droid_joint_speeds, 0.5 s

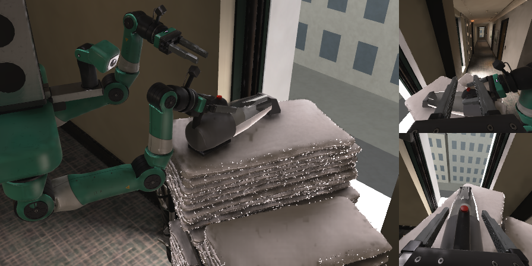R joints -2 82 94 -160 112 -2, 559 -106 1589, 83 34 -44, 38 -93 0, 80. L joints -7 98 68 -133 94 -10, 513 -39 1720, 56 -80 -22, -82 -57 0, 38. Torso joints 639. Base. Camera 91 -1163 2256, 29 78 -56, 94 -35 0

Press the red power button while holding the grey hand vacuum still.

[0.13, 0.04, 0.40, 0.17, -0.19, 0.19, 0.00, 0.02, -0.02, 0.07, 0.03, -0.01, 0.03, 0.00, 0.000, 0.000, 0.000, 0.000]
